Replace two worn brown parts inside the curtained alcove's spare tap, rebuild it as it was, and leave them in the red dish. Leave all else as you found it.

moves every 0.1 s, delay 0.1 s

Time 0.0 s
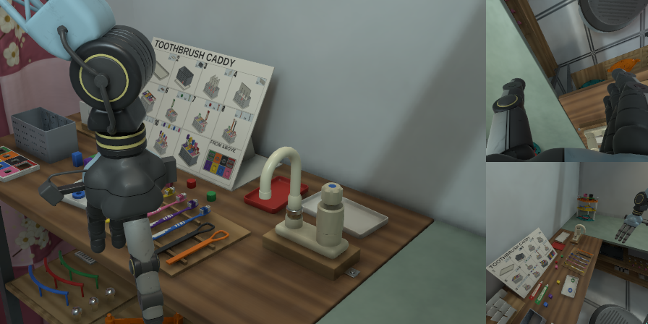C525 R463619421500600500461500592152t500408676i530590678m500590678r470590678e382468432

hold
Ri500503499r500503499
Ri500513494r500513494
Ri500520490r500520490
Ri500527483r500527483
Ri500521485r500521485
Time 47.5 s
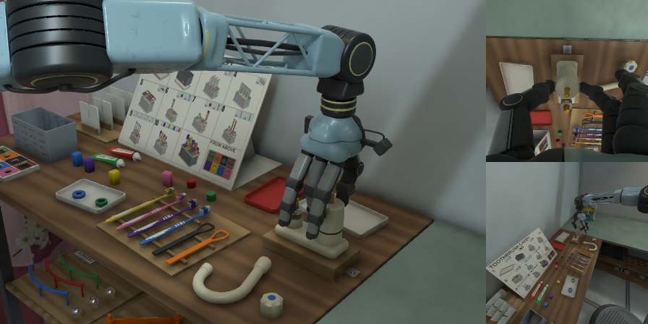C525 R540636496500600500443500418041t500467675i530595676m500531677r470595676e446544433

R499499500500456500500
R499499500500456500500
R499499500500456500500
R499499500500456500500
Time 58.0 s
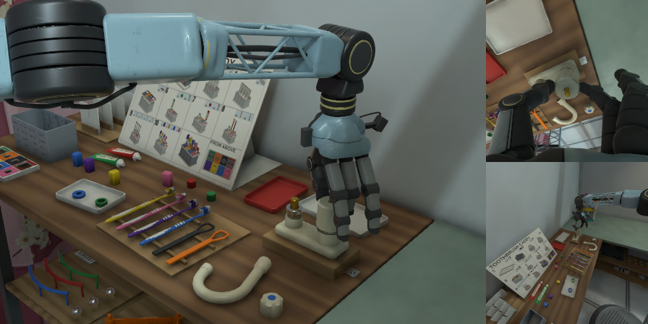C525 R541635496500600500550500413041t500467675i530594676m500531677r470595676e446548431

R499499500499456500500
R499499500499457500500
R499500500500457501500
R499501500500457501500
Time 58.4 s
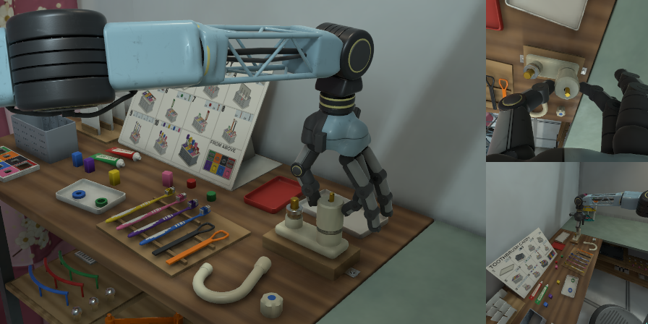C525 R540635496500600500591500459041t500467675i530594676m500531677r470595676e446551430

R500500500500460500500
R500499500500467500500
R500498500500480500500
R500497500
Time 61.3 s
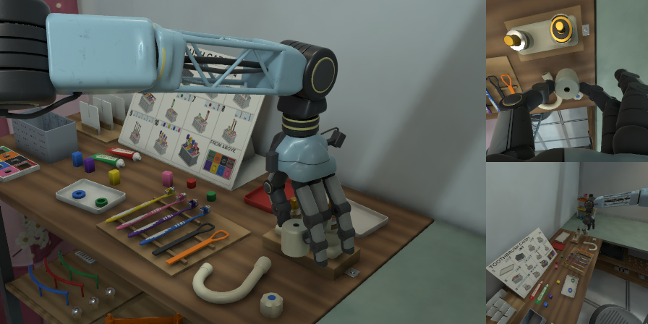C525 R523642480499600500550500413041t500467675i530594676m500531677r470595676e436544409

R498532498500516500500
R500522500500509500500
R500516500
R500508500
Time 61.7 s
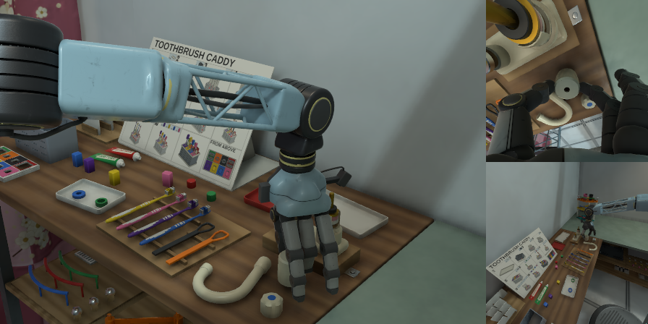C525 R522655479499600500531500405041t500467675i530594676m500531677r470595676e437549410

hold
hold
hold
Rt500517495m500474492
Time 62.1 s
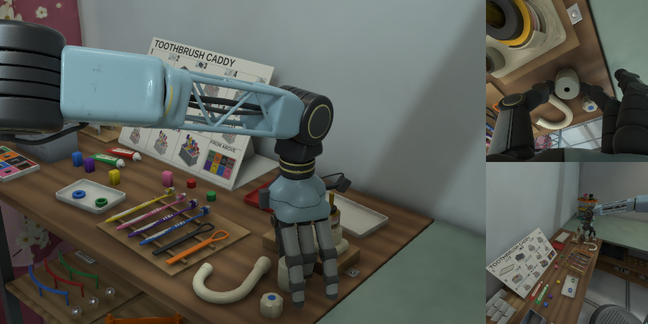C525 R522656479500600500531500405044t500465675i530594676m500533678r470595676e437549410

Rt500499500m500499500
Rm500500501
Rm500500499
Rt500500499m500500499
Rt500499500i500502499m500500499r500502499
Rt500495500i500504498m500504500r500504498
Rt500493501i500516491m500506501r500515492
Ri500520489m500506501r500517490
Rt500497501i500517490m500503501r500516490
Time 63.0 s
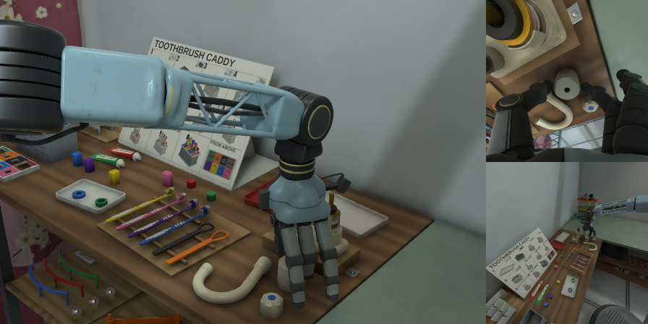C525 R522656479499600500531500405055t500460675i530604671m500538678r470605671e437549410

Rt500499500i500515490r500513491
Ri500510492r500510493
Rr500508494
Ri500503498
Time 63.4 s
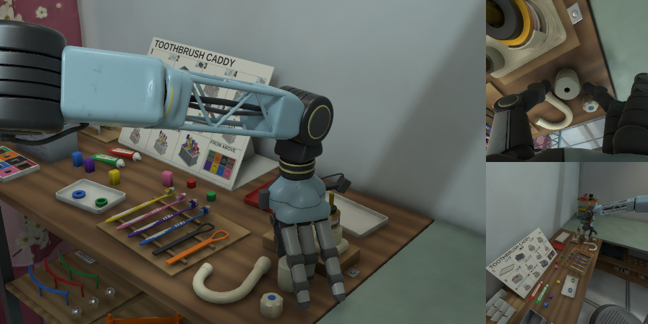C525 R522656479499600500531500405058t500458676i530622660m500540678r470621660e437549410

Ri500505496r500502498
R500493501t500503500i500504496m500496500
R500482501t500505500m500495500
R504469504501497499500m500495500
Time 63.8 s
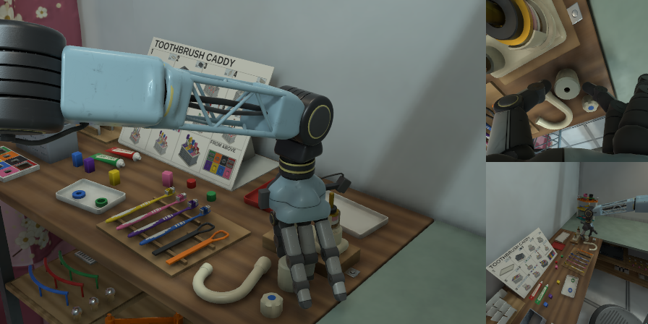C525 R522654479499600500531500405056t500459676i530624657m500538678r470622659e437547410

R510461510501490499500t500505500m500495500
R518458517500483500500t500504499i500499501m500493498
R524458524500478501500t500513497i500494505m500479494r500499500
R527460526500476500500t500501500i500500501m500499500r500503497
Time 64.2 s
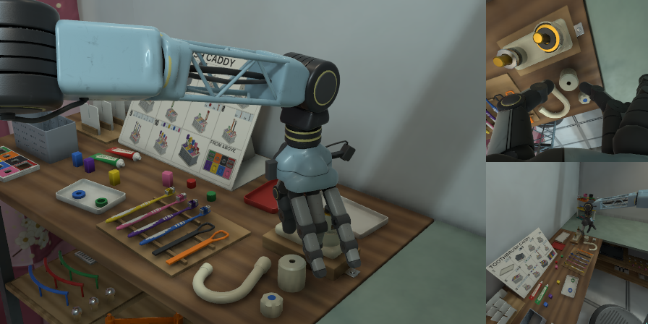C525 R527639484500600501547500412042t500465675i530624657m500531677r470621660e439543416

R528462527500476500500m500506502r500505496
R525468524500480500500r500508493
R519477520500487500500t500498501r500505496
R512486511499493499500i500501499r500501499
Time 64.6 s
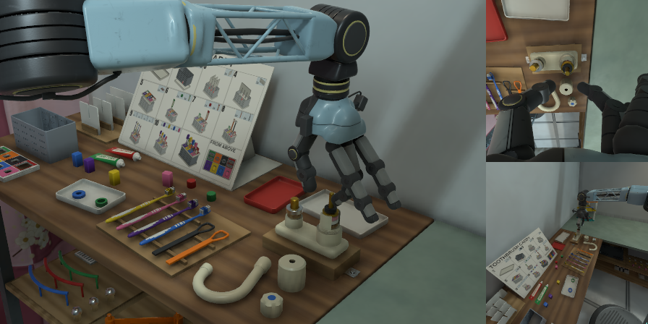C525 R538624494499600501572501430042t500466675i530624658m500532678r470625657e444543429

hold
hold
R500501500
hold
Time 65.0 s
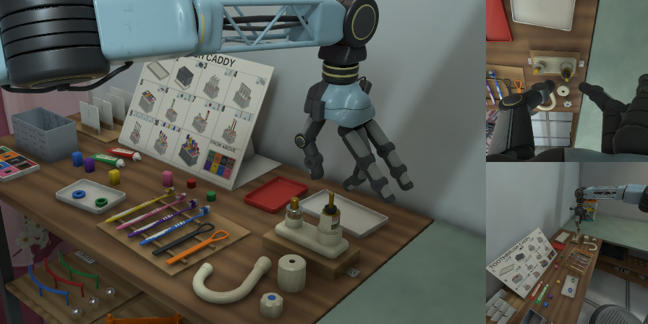C525 R540622496500600500574500433044t500465676i530624657m500532678r470625657e445543431

R500505501t500501500m500499500
R500515500
R500525499
R500531499
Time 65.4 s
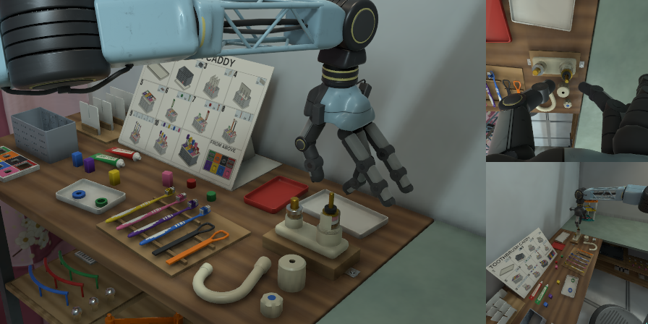C525 R541626496500600500574500433042t500466676i530625657m500532678r470625657e445545431

R499530499
R500527500
R500523500
R500520500
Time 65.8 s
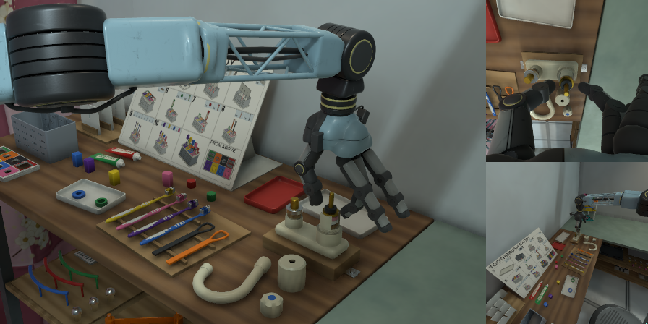C525 R541637496500600500574500433042t500466676i530625657m500532678r470625657e446551430

R500515500
hold
hold
hold
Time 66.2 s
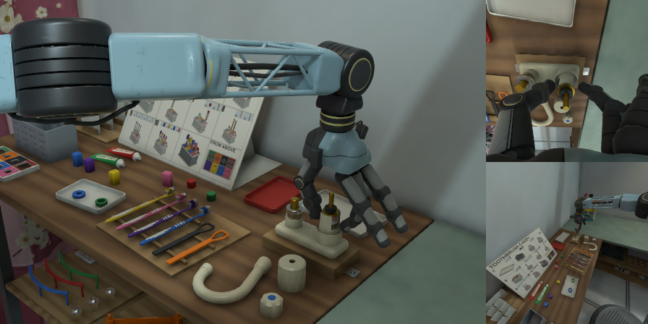C525 R541642496500600500574500433042t500466676i530625657m500532678r470625657e447553430

R500500500t500504500m500497500
Rt500505500m500495500
Rt500505500m500495500
Rt500505500m500495500
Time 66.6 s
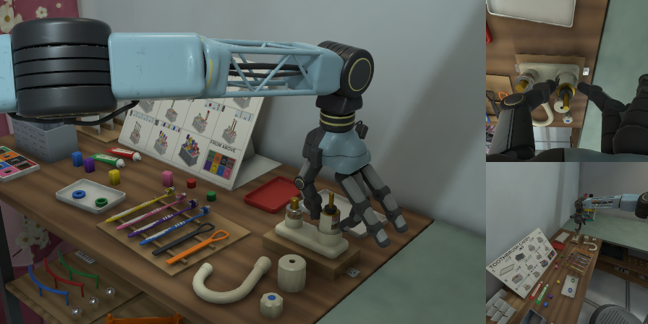C525 R541642496500600500574500433035t500469676i530625657m500528678r470625657e447553430

Rt500505500m500495500
Rt500505500m500495500
Rt500502500m500495500
Rt500506498i500498502m500490497r500498502
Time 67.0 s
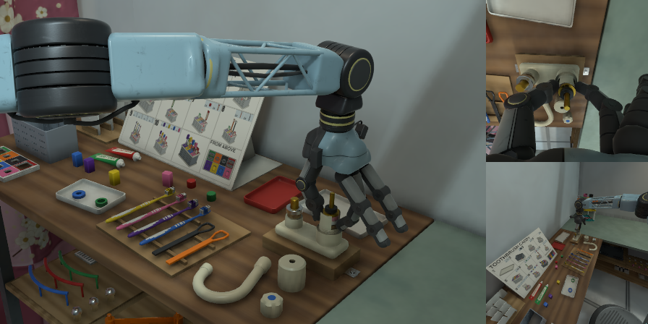C525 R541642496500600500574500433026t500474676i530625657m500524679r470625657e447553430

Rt500513495i500494505m500480492r500494505
Rt500519492i500493506m500472487r500493506
Ri500492506r500492506
Rt500519493i500492506m500472488r500492506
Ri500492506r500492506
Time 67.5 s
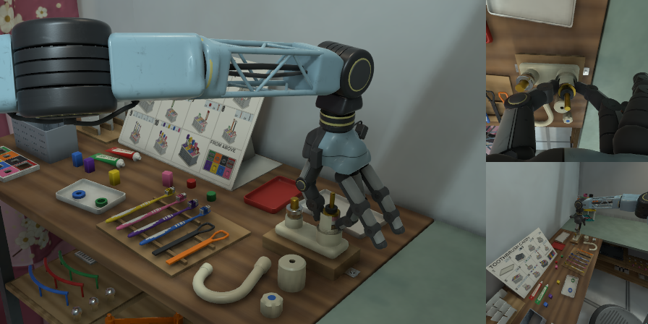C525 R541643496500600500574500433023t500475675i530616664m500522678r470616664e447553430

Ri500492505r500492505
Ri500492505r500492505
R500496500i500492505r500492505
R500489500i500492505r500492505
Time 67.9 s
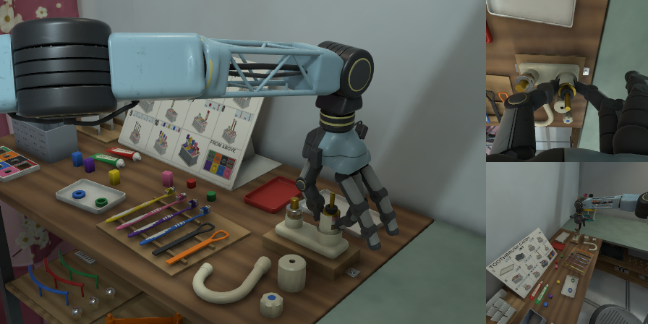C525 R541642496500600500574500433023t500475675i530607670m500522678r470607670e447553430

R500482500i500492504r500493504e498495498
R499480500
R497483496500498500500i500495502
R492487489500494500500
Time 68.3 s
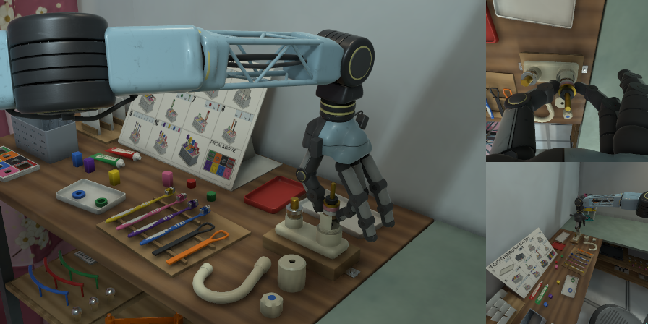C525 R540636496500600500574500433023t500475675i530598675m500522678r470599675e446550429

R484494479500489501500
R478504470500484501500i500498501r500498500
R474511465500480500500
R473515464500477500500r500498501
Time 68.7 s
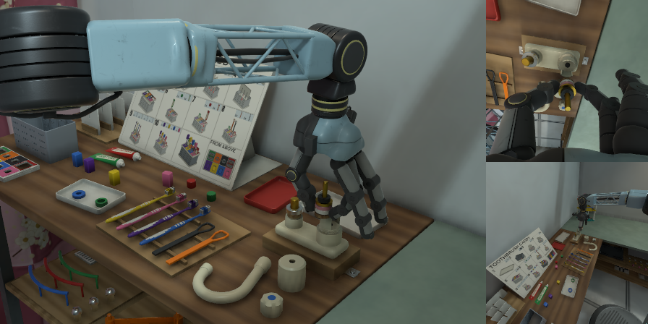C525 R533635487500600500585500447023t500475675i530595676m500522678r470597675e440547416

R473516465500475501500r500498501
R474517466500475501500
R474517465500476501500
R474518464500478501500
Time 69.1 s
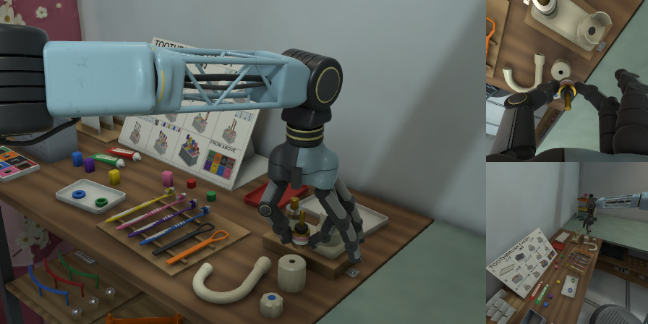C525 R522642472501600500598499480023t500475675i530595676m500522678r470595676e432549400

R476517469500482501500
R481514476500487501500
R488508484500492501500
hold
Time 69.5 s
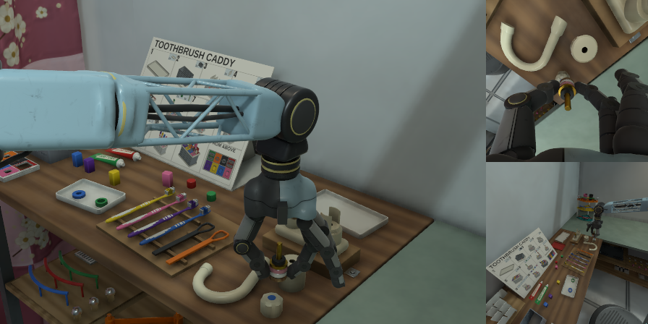C525 R513648461500600500600500504023t500475675i530595676m500522678r470595676e425551390

R499500499
hold
hold
hold
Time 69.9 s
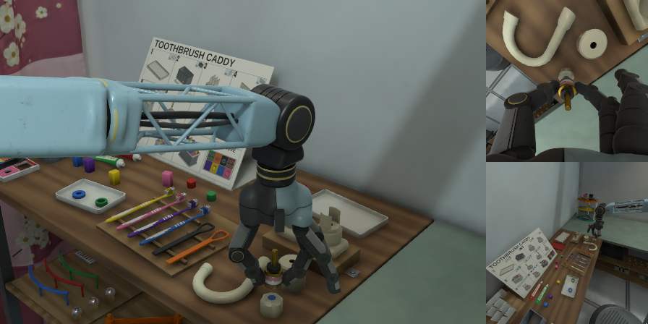C525 R512649460500600500600500505023t500475675i530595676m500522678r470595676e424551390

R499508500500500498500
R498516500500500497500
R498519500
R499515500500500499500e499511496
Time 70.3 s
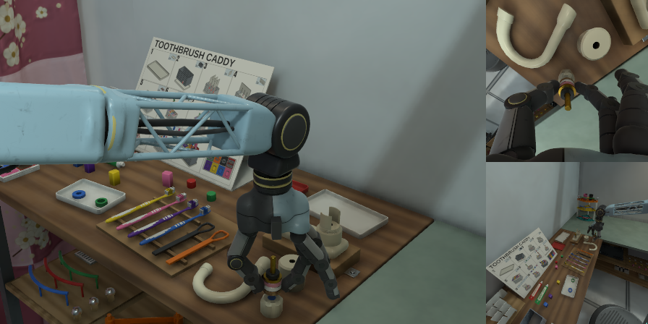C525 R512654460502600500600498505023t500475675i530595676m500522678r470595676e424553389

R499512500
R500510499
R500508499
R500507499500500500500
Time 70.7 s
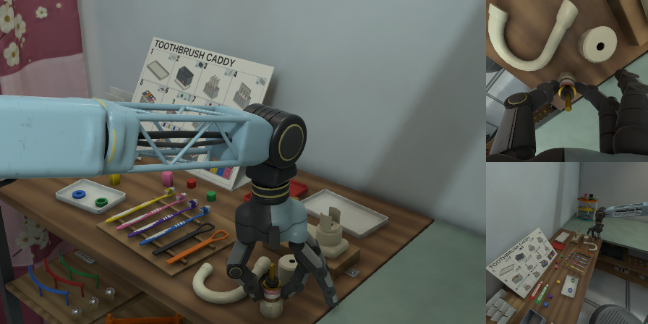C525 R512656460503600500600497505023t500476675i530595676m500522677r470595676e424555388

R500507499
hold
Rt500515495m500477491
Rt500506500i500505498m500484496r500504498
Rt500480509i500515492m500513506r500515492
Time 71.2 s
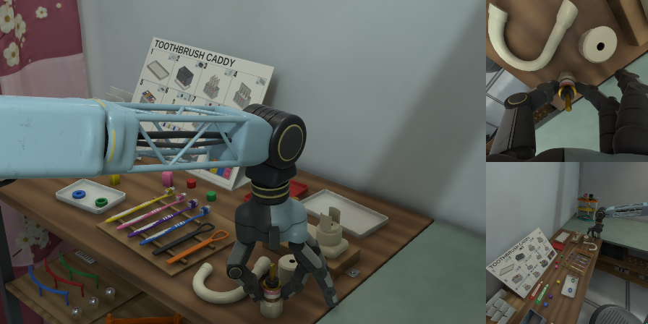C525 R512656460503600501600497505023t500475675i530596676m500522677r470596676e424556388

Rt500451507i500517491m500544506r500517491
R500505500t500439500i500516490m500563501r500516490
Rt500450494i500516489m500546497r500516489
Rt500473493i500513490m500529493r500513490
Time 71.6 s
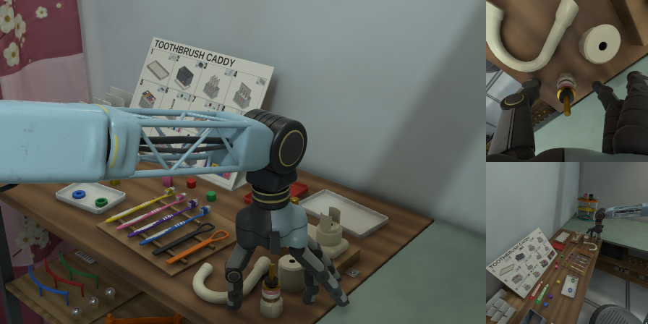C525 R512658460503600501600497505133t500420681i530616664m500577682r470616664e424556388

Rt500487495m500513496
Rt500493497
R499498500t500498498m500500499r500501499
R500488500t500503499m500494500
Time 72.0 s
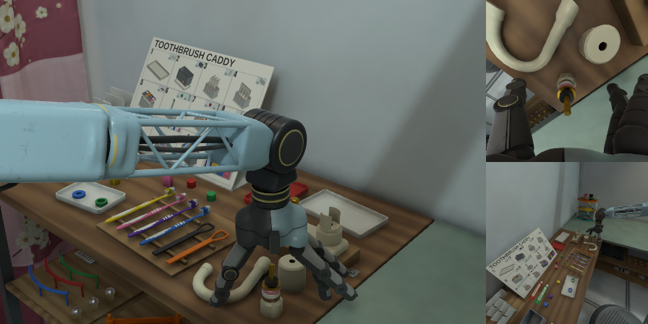C525 R512658460503600501600497505152t500408677i530624657m500589678r470625657e424556388

R499475500t500508499m500491499
R497462503t500509499m500490499
R492458507t500510499m500490499
R481464519500501500500t500509500m500490500
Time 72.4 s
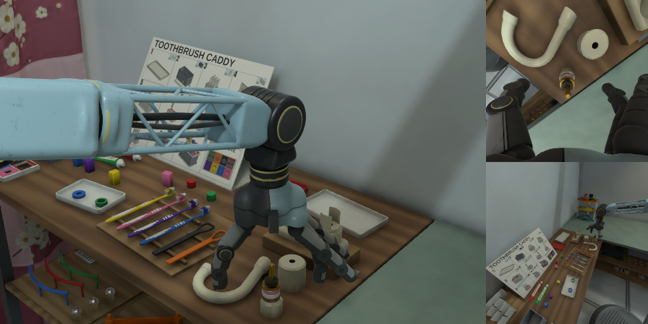C525 R511645461503600501600497505134t500419676i530624657m500576678r470625657e422548388

R468476530500502501500t500508500m500490500
R461486538t500507500m500490500e498486503
R459493539500501501500t500507499m500489500
R458499539500502501500t500507499m500489500
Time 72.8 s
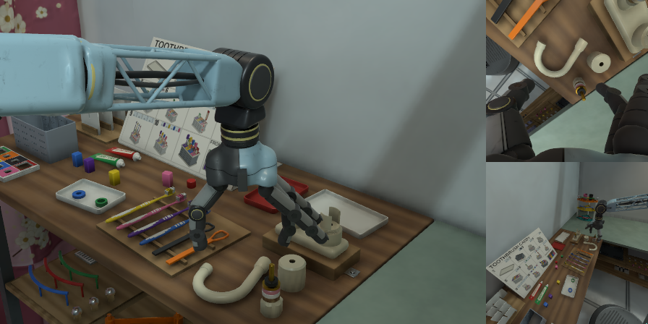C525 R496637475503600500600497503112t500428676i530624657m500564678r470625657e421541389

R458501540t500508500m500489501
R458502540501502502500t500508500m500489500
R458503538501502502500t500509500m500489498
R458505538501502502500t500509500m500488493e510498515
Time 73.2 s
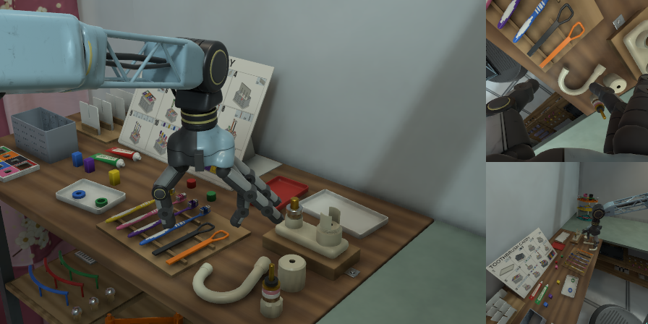C525 R479638491502600500600498500089t500437676i530624657m500550677r470625657e423536394

R458506539500502502500t500509500m500489488e512499517
R459507539500502502500t500509500m500489485e514499521
R459507539500502501500t500509500m500490489e514497522
R459507539501502501500t500510496m500491494
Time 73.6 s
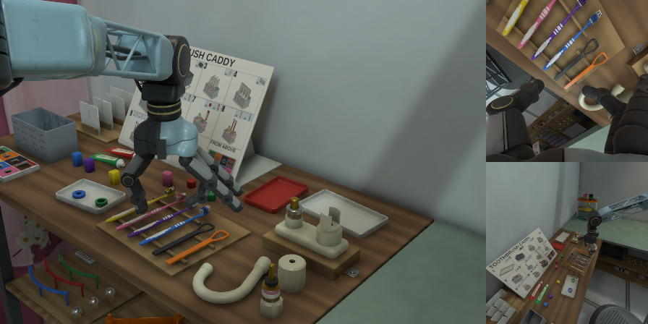C525 R462641507500600500600500497064t500447676i530624657m500534662r470625657e428535403

R458507538501502502500t500511491m500490498
R459508538501502502500t500511486m500495499
R459509539500502502500t500510486m500495500e518502532
R459509539500502501500t500510490e519505535
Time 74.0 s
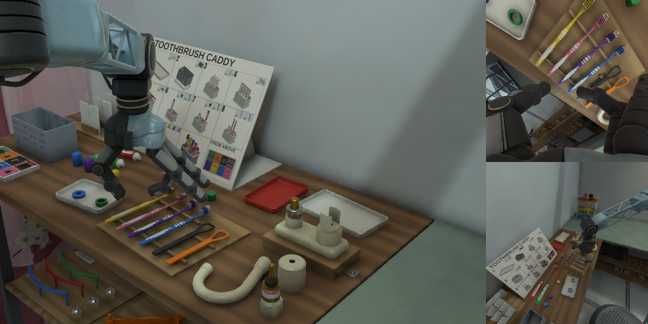C525 R445644523499600500600501494041t500462663i530624657m500526660r470625657e435534415

R459509539501502501500t500508495
R458510538501502501500t500507499
R459510538t500506500
R459510538500501501500t500505501e516508546
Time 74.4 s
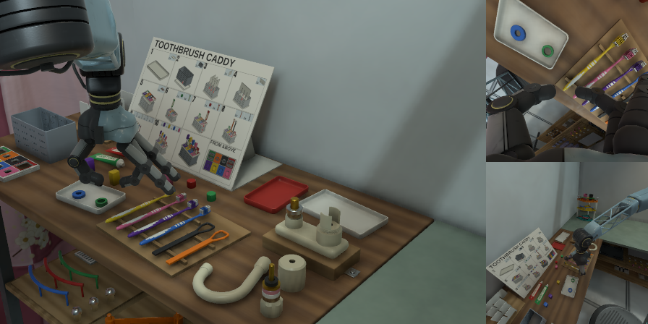C525 R428648539498600500600502491030t500471657i530624657m500524660r470625657e443535432

R459510539501502501500t500504499i500499500m500496498r500498501e515511547
R459510538501502501500t500500501i500500499m500499500r500499500e513511549
R461510536t500500499i500501499m500498500e510510549
R469509528500501501500t500501500m500502501r500502499
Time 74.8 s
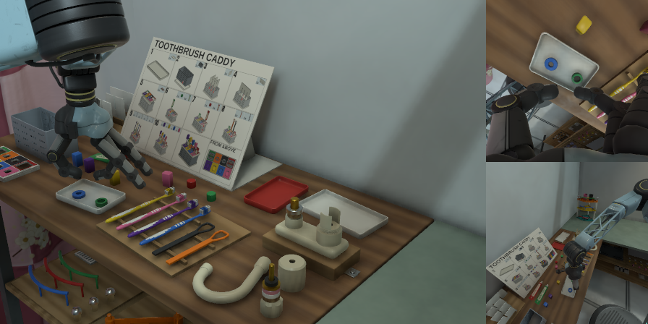C525 R412652555497600500599503488026t500473658i530624657m500522660r470623657e448539453

R478506520t500501500r500501500
R489502510
Rr500499501
R500500500
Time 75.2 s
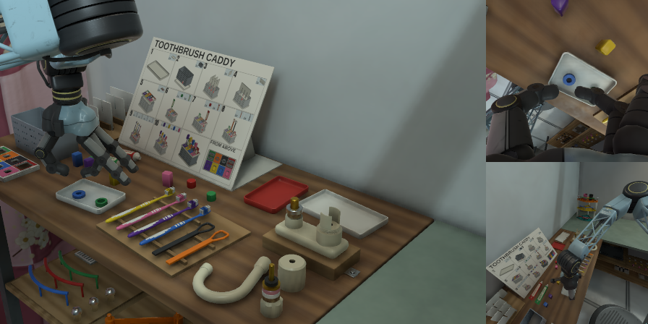C525 R406654560497600500599503488026t500474658i530625657m500524660r470625657e450541461

hold
hold
hold
R502508498500500501500
R504517496
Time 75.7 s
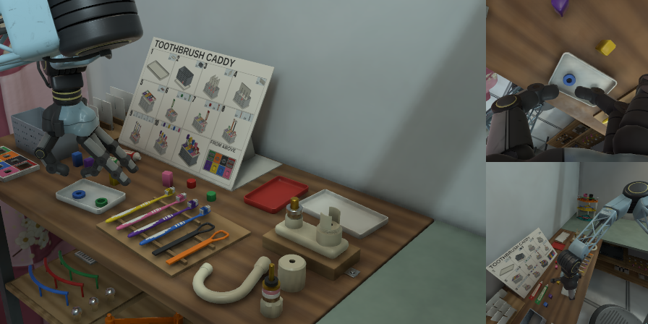C525 R406654560496600501599504488026t500474658i530625657m500524660r470624657e450541461

R504521496
R502519498
R501516500
R500513499e503511500
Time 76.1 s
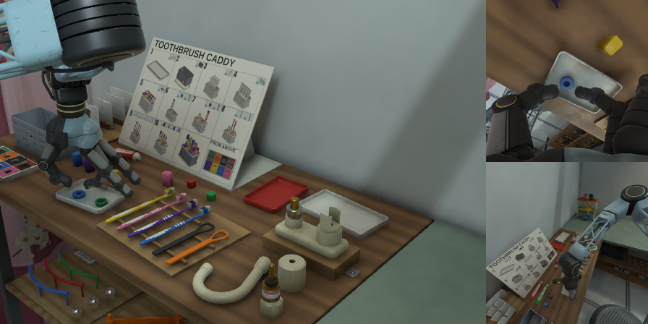C525 R407662559495600500599505488026t500474658i530625657m500524660r470624657e451546461

R500507499e502509499
Re501504499
R500500501
hold
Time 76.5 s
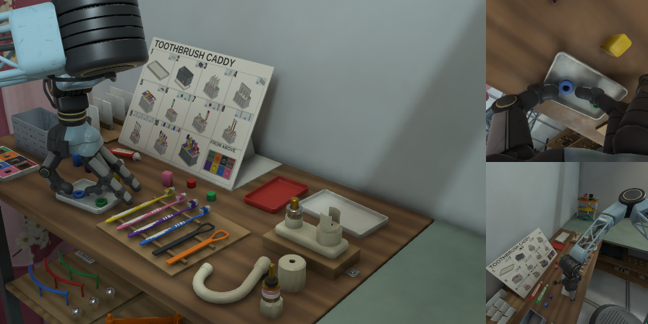C525 R407665559495600500599505488026t500474658i530625657m500524660r470624657e452548461

R500500500
hold
Rt500503500m500497500
Rt500505500m500495500
Rm500495500
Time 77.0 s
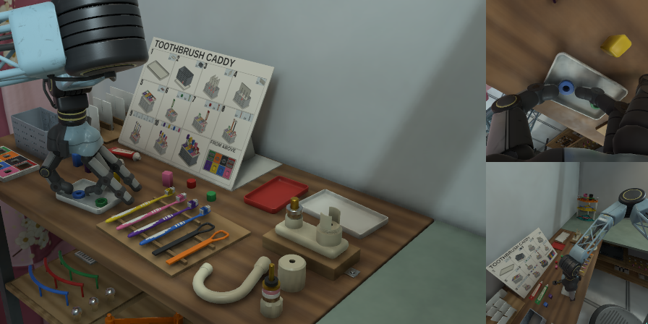C525 R407665559496600500599505488024t500475658i530625657m500522660r470624657e452548461

Rt500499500m500499500
Rt500502498i500497502m500494497r500499501
Rt500505496i500493506m500489494r500495504
Rt500509496i500493506m500486493r500491507
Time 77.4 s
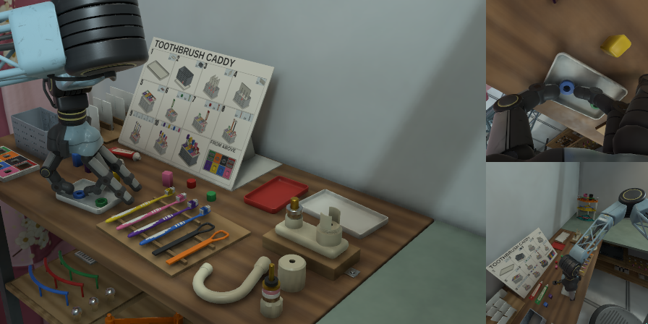C525 R407665559496600500599504488022t500476658i530623658m500521660r470624658e452548461

Ri500492506
Ri500492506m500485493r500492506
Rt500510495i500492506r500492505
Ri500492505r500492505
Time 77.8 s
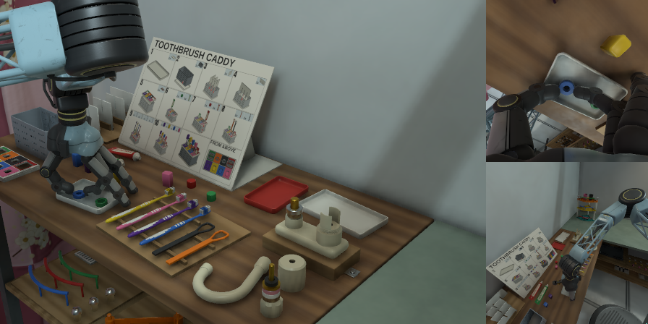C525 R407665559496600501599505488021t500476658i530613666m500521660r470614666e452548461

Ri500492505r500492505
Ri500492505r500492505
R500497500i500492505r500492505
R499492500i500492505r500492505
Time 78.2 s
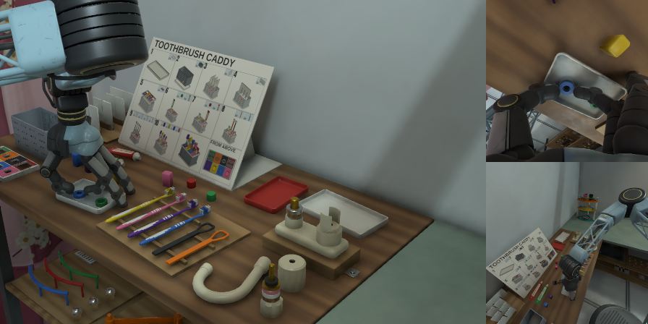C525 R407664559496600500599504488021t500476658i530608670m500521660r470607670e451547462

R500486500i500492504r500492505
R501481499i500494503r500493503
R509476496500501501500
R521471490500503501500i500496502r500497501
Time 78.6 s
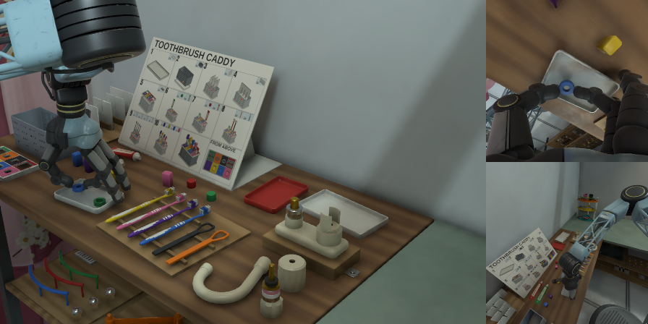C525 R408658559496600501599504488021t500476658i530598675m500521660r470597675e450542459

R533470485500505500500e492484464
R541473481500505500500
R545477479500505500500
R548480477500505500500
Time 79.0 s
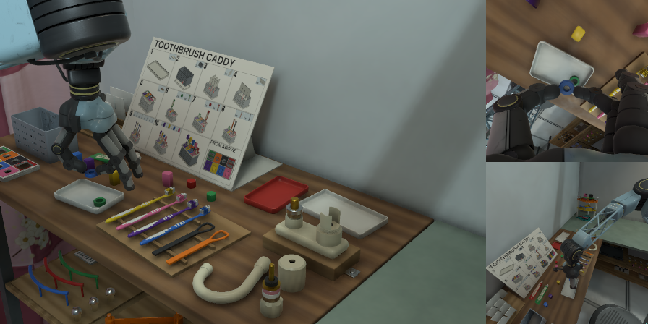C525 R422647552495600501598505482021t500476658i530595676m500521660r470596676e446536443

R549482477500506500500
R549484477500506500500e491497470
R549486477499507500500e492499473
R549488477499507500500
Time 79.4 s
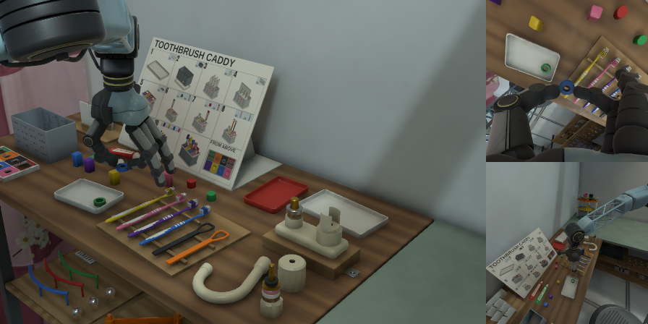C525 R441639543495600502596505474021t500476658i530595676m500521660r470596676e442535430

R550489477500507499500
R550489477500507499500
R550490476500508499500
R550491477499508500500
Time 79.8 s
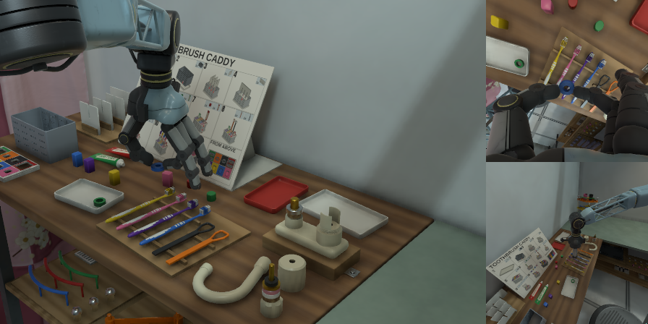C525 R462635533495600502593505464021t500476658i530595676m500521660r470596676e438534422

R550491477499508500500
R551492477500508499500e499506492
R551493477500508499500
R550494476500507499500
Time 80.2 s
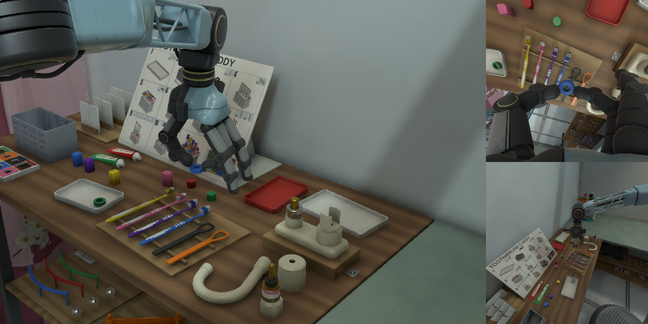C525 R483631523495600503588506453021t500476658i530595676m500521660r470596676e438536419

R550494477499507499500
R550495477499507499500
R551496477500507499500
R551498477500506499500
